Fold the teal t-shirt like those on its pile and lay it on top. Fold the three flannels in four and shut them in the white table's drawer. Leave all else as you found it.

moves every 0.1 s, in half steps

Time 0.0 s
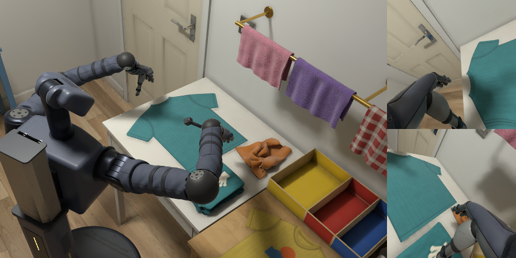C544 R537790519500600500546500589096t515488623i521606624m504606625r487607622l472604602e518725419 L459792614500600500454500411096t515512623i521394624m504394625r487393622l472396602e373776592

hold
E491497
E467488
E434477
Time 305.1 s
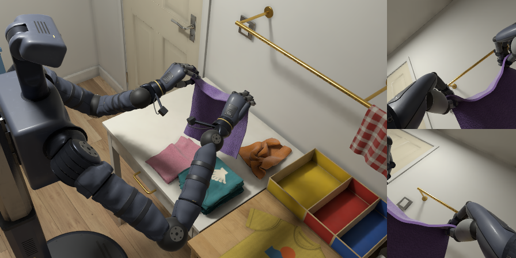C544 R555723514552539576523408532000t515537626i520550625m504549625r488547622l472549609e498755399 L515723542576540551465592481000t514464626i518450625m505450626r487453622l472451610e416773553

L499498497 B500500525
R500498496 L500498496m500508496
R502500492 L502498492
L503500495
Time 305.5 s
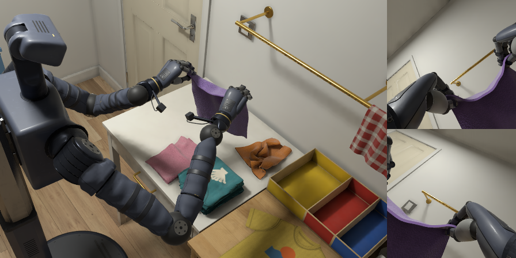C544 R553723521549539578521408533000t515537626i520550625m504549625r488547622l472549609e501755404 L511723547574539555466592480000t514464626i517450625m504450626r487453622l472451610e413773554

hold
hold
hold
hold
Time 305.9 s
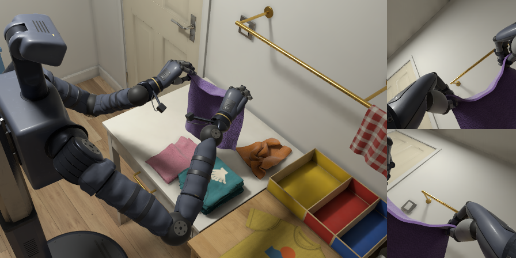C544 R553723520549539578521408533000t515537626i520550625m504549625r488547622l472549609e501755404 L511723547574539555466592480000t514464626i517450625m504450626r487453622l472451610e413773554

hold
hold
hold
E504507
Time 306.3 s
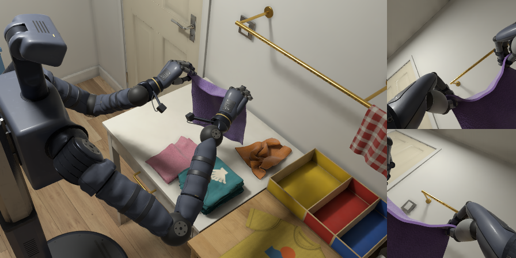C544 R553723520549539578521408533000t515537626i520550625m504549625r488547622l472549609e501755403 L511723547574539555466592480000t514464626i517450625m504450626r487453622l472451610e413773554

E517529
E535559
E548581
E550584
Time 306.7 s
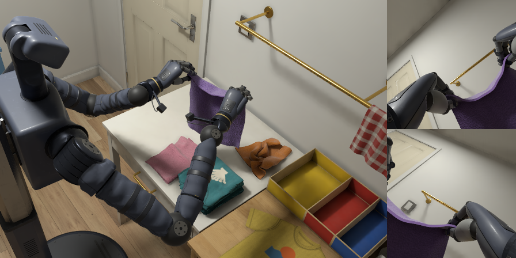C544 R553723520549539578521408533000t515537626i520550625m504549625r488547622l472549609e501755404 L511723547574539555466592480000t514464626i517450625m504450626r487453622l472451610e413773554

E538564
hold
hold
hold
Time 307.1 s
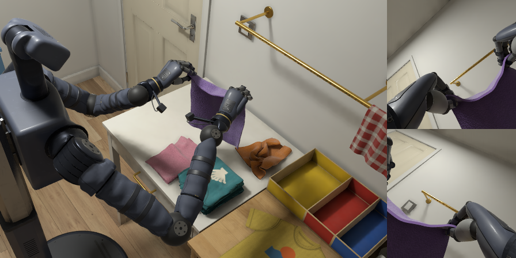C544 R553723520549539578521408533000t515537626i520550625m504549625r488547622l472549609e501755404 L511723547574539555466592480000t514464626i517450625m504450626r487453622l472451610e413773554

hold
hold
hold
hold
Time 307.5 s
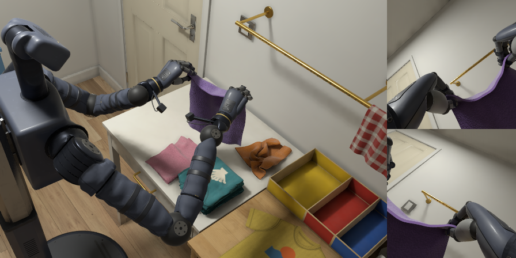C544 R553723520549539578521408533000t515537626i520550625m504549625r488547622l472549609e501755404 L511723547574539555466592480000t514464626i517450625m504450626r487453622l472451610e413773554

hold
hold
hold
hold
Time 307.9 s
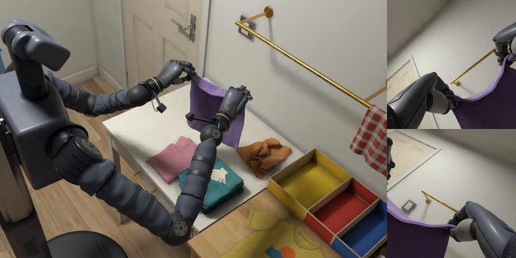C544 R553723520549539578521408533000t515537626i520550625m504549625r488547622l472549609e501755404 L511723547574539555466592480000t514464626i517450625m504450626r487453622l472451610e413773554

hold
hold
hold
hold
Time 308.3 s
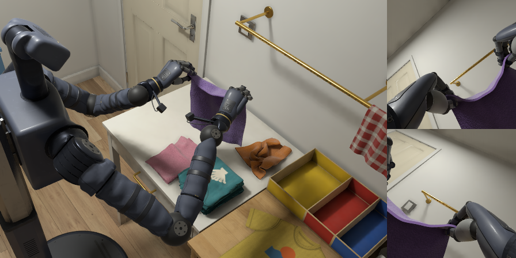C544 R553723520549539578521408533000t515537626i520550625m504549625r488547622l472549609e501755404 L511723547574539555466592480000t514464626i517450625m504450626r487453622l472451610e413773554

hold
hold
R497500503499500501500 L497500503499500501500
R486500512490502507500 L486500517490502507500
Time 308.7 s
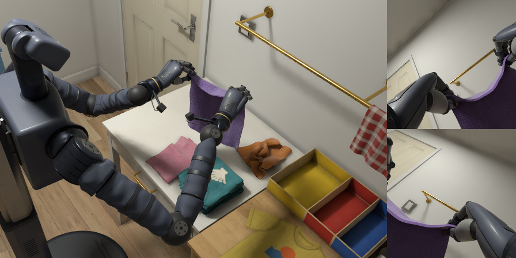C544 R552724521548541577523409534000t515537626i520550625m504549625r488547622l472549609e501755404 L511723547574541554465591479000t514464626i517450625m504450626r487453622l472451610e413773554

R474500522482502513500 L474502533482504513500e490488531
R464502529479502516500 L466504539478504518500e487476551
R461504529478504518500 L464504541478504518500e485470557
R461506529476504519500 L463506539478506518500e480480544
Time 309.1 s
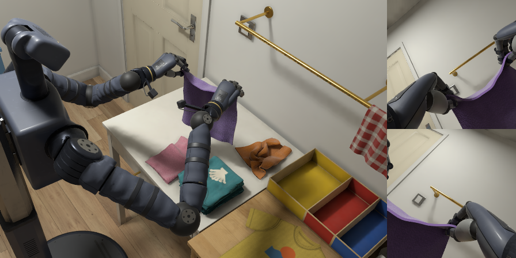C544 R545725526544558568534419547000t515537626i520550625m504549625r488547622l472549609e507745406 L504725555569557544454582466000t514464626i517450625m504451626r487453622l472451610e410769564

R458508529476502519500 L463506539476506519500e478488532
R454508528478502518500 L460508539476506519500e479492525
R453508527478504518500 L457508539478504518500e478492526
R450510530478504518500 L456510541478504518500
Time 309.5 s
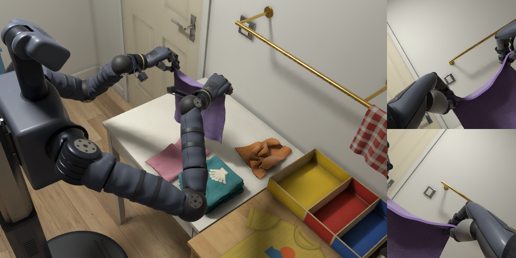C544 R535727532537574556546433558000t514537626i520550625m504549625r488547622l472549609e511739414 L494727563562573530442568455000t514464626i517450625m504451626r487453622l472451610e405767570

R449508531478502518500 L457510542478504518500
R449510531478502518500 L455512542478504518500
R449512531478504518500 L455512542478506518500e464482535
R446512531478504518500 L455512542476506519500e461480538
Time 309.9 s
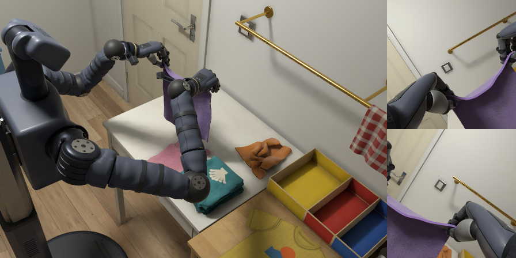C544 R523731538527586542555450567000t514537626i520550625m504549625r488547622l472549609e513736427 L484731572553584514432551448000t514464626i517450625m504451626r487453622l472451610e398765576

R443512531478502518500 L450514544479504519500
R437514534481504518500 L445516544481504518500
R432516534484506517500e492484575 L440516546484506517500
R422518536485506516500e488484577 L432518549484508517500
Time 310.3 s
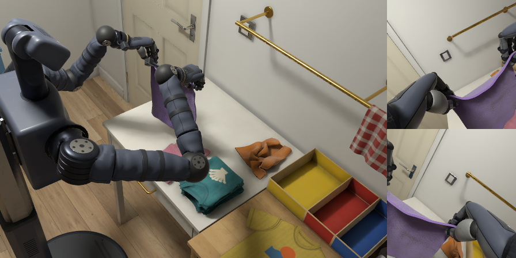C544 R508734545516594529563467571000t514537626i520550625m504549625r488547622l472549609e512732443 L472734581541591500424534445000t514464626i517450625m504451625r487453622l472451610e388763581

R415520538485506516500 L424522549485506516500
R409522538485506516500 L419522548485506516500
R408522537485506516500e473480581 L419522545485506516500
R413524534482506516500e479454568 L423524540485506516500
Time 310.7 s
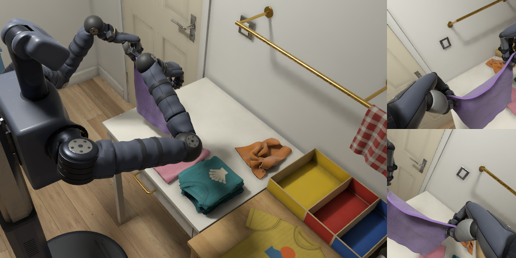C544 R488740553506598517569483571000t514537626i520550625m504549625r488547622l472549609e507730461 L454740590530594487418519445000t514464626i517450625m504451625r487453622l472451610e373763584

R423524526483506515500e480450559 L430526533485506516500e434488509
R437526520485506516500e481458546 L443526526484506517500e435478513
R448526514486506517500e481474537 L455524521486506517500e452480510
R462524508490506513500e485494524 L466526515490506513500
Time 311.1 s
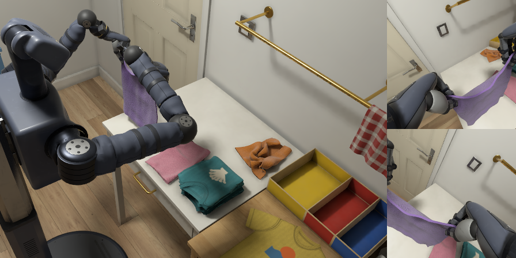C544 R475745556495600506573499568000t514537626i520550625m504549625r488547622l472549609e503721471 L441745595518595476415503448000t514464625i517450625m504451625r487453622l472451610e360760586

R472526504495504506500e491494516 L476528508
R479528499496502504500e499490504 L482528502496502504500
R487526499e500498500 L487526502
R497526503e499504501 L499526504
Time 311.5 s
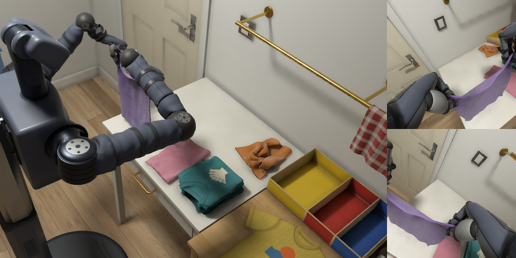C544 R471750556493600504574503567000t514537626i520550625m504549625r488547622l472549609e502720473 L438750596515595473414500449000t514464625i517450625m504451625r487453622l472451610e355762584

R507530507499500501500 L509528505
R517528514 L516530512
R523528516 L523528519
R523530519 L525530521
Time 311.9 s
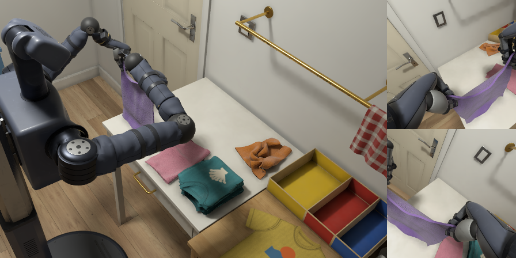C544 R474758560492600503574504567000t514537626i520550625m504549625r488547622l472549609e502722473 L442758599515595473414499449000t514464625i517450625m504451625r487453622l472451610e356764582

R526530519 L526530519
R527530520501500499500 L526530519
R527532520 L526530522
R528532523503500497500 L528532523501500499500
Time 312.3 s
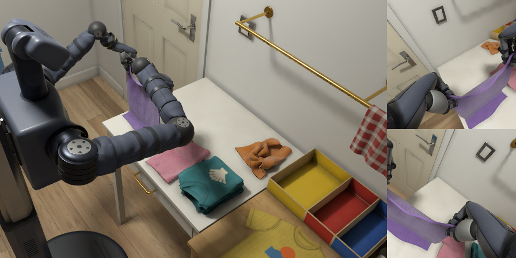C544 R480765564493600504574503567000t514537626i520550625m504549625r488547622l472549609e501726473 L447764604515595473414499449000t514464625i517450625m504451625r487453622l472451610e359766582

R528532523 L530534523503500497500
R529534525 L530534523
R532534525501500499500 L529534525
R532534525503500497500 L532536525503500497500
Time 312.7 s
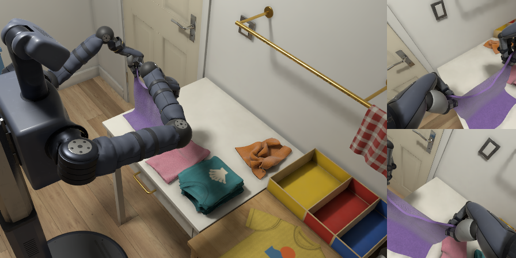C544 R487772570494600505574501567000t514537626i520550625m504549625r488547622l472549609e500729474 L454772609516595474414501450000t514464625i517450625m504451625r487453622l472451610e363767581

R532534525 L533534526
R532536525503500497500e492506509 L532534525
R532534527 L530536526503500497500
R532534527503500497500 L530536526
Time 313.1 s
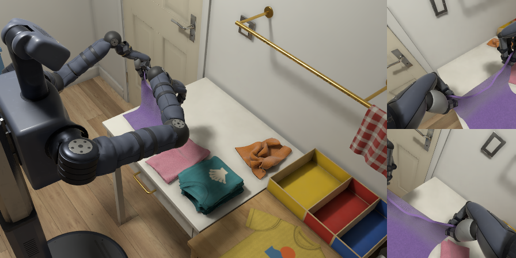C544 R494780576495600506574499567000t514537626i520550625m504549625r488547622l472549609e497731477 L461780615518595476413503450000t514464625i517450625m504451625r487453622l472451610e368768580

R532536525503500497500 L532536525503498497500
R532536525503500497500 L533536526503498497500
R530534523503500497500 L532534525503500497500
R519520515 L519520515
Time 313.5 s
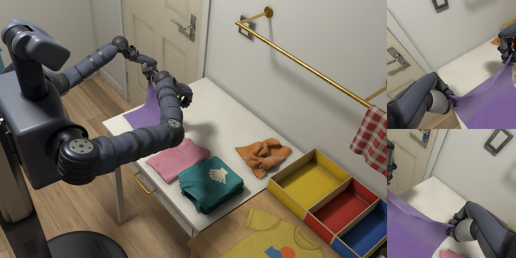C544 R500787581497600507574497567000t514537626i520550625m504549625r488547622l472549609e494734480 L468788621519595477414505450000t514464625i517450625m504451625r487453622l472451610e374769579

R506508505
L499498499
hold
hold
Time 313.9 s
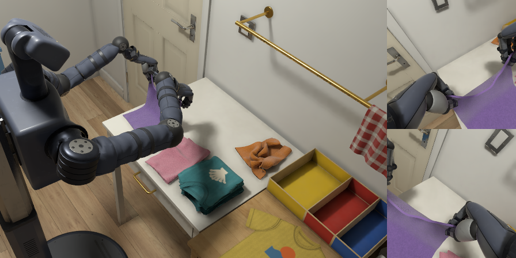C544 R501788581498600508574497567000t514537626i520550625m504549625r488547622l472549609e493735480 L468788621520595477414506450000t514464625i517450625m504451625r487453622l472451610e375769579

hold
hold
L500500500
hold
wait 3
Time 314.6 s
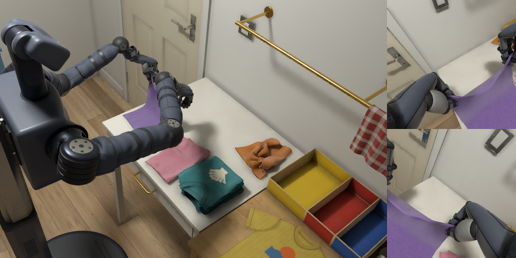C544 R501788581498600508574497567000t514537626i520550625m504549625r488547622l472549609e493735480 L468788621520595477414506450000t514464625i517450625m504451625r487453622l472451610e375769579

R493500490508500494500 L491500492507500493500
R485502483514498488500 L481502485512498487500
R480506478515498487500 L475506479512498484500
R480506478517498485500 L478506479512500484500
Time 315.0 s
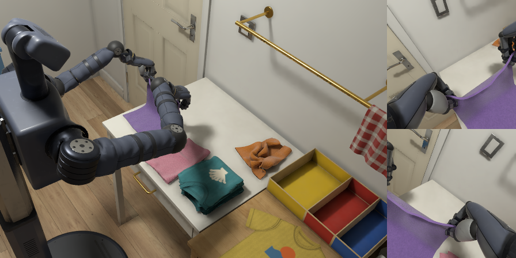C544 R499788580503599514573488567000t514537626i520550625m504549625r488547622l472549609e496738475 L466788619526595483415514450000t514464625i517450625m504451625r487453622l472451610e368773575

R481510479517498485500 L480510481514500483500
R481512482515496487500e509516479 L478514482514498483500
R481514482514496485500 L478514482512498484500
R481514479514498485500 L478514479512500484500
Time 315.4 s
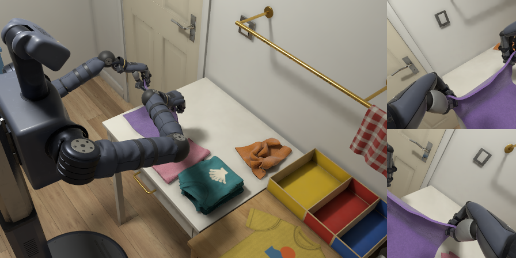C544 R495791575515595527569470566000t514537626i520550625m504549625r488547622l472549609e498742470 L461791615539592494418531452000t514464625i517450625m504451626r487453622l472451610e358778568

R480518478515498487500 L478516479514500485500
R478520479512498487500 L478520479512498487500
R480524481511500486500 L478524479511498486500
R480528481512500487500 L478528479511500486500
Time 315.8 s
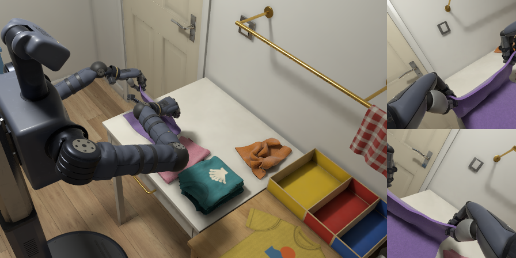C544 R491794572523591536565459564000t514537626i520550625m504549625r488547622l472549609e498748465 L458794611548588502422543454000t514463625i517450625m504451626r487453622l472451610e349782559

R480530481512500487500e491528486 L478530479512500487500
R480530481511498486500e490526490 L478530479512500487500e466508460
R481532482511498486500e487528490 L480532481511500486500
R483532484512500487500e484530491 L481532482511498486500
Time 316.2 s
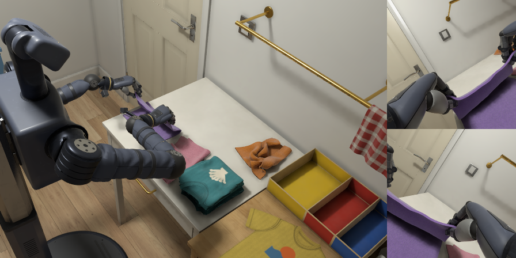C544 R486801567533583545559445559000t514537626i520550625m504549625r488547622l472549609e495755463 L453801607558581510428556459000t514463625i517450625m504451626r487453622l472451610e341784550

R485530486514500485500e484528493 L484530485511498486500
R485530486514498485500 L487528485514500485500
R487532488512498487500 L490530485514500485500
R488532489511500486500 L487534488512498487500
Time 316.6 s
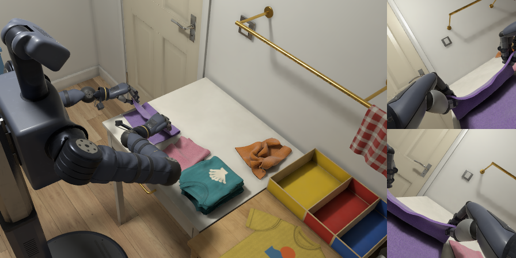C544 R484807565540575553552434554000t514537626i520550625m504549625r488547622l472549609e492761461 L451807603566573518435568465000t514463625i517450625m504451626r487453622l472451610e331776555

R487532490511500486500 L480536495511496488500
R488530492511498488500 L484528493511500486500
R496518493507500493500 L493516490
R500506497503500497500
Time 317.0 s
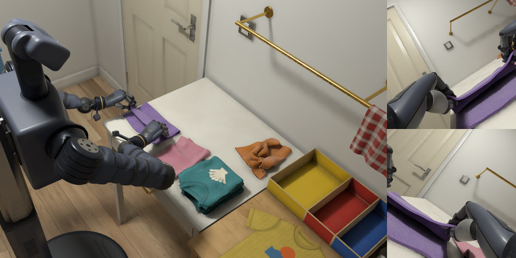C544 R482813563546567558546426549000t514537626i520550625m504549625r488547622l472549609e487766461 L447813602572566524441575469000t514463625i517450625m504451626r487453622l472451610e329766568

hold
R500500500 L501500501500500500500
hold
hold
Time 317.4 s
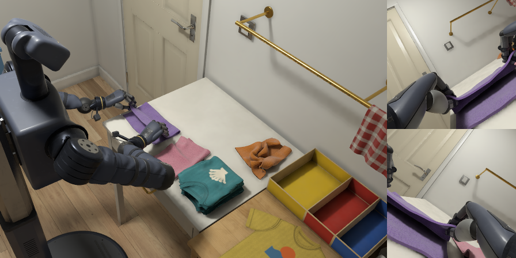C544 R482813563546567558546426549000t514537626i520550625m504549625r488547622l472549609e487766461 L447813602572566524441575469000t514463625i517450625m504451626r487453622l472451610e329766568

hold
R494504492501500499500 L493504493501498499500
R490510488501498499500 L485508486
R488512486500498497500 L484512485501498499500
